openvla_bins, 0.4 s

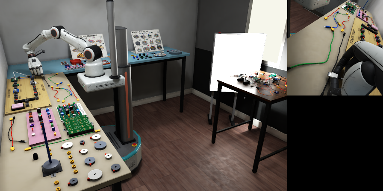R -926 -167 2131, 17 89 43, 47 32 -83, 0, tips 24 50 154, 26 81 156, 9 62 96, -14 58 85, -30 57 77. Base. Camera 1516, -2 -92 -39

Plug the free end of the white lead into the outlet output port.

128 125 127 128 128 128 1 127 120 132 126 135 133 128 129 124 127 129 125 128 129 126 128 128 128
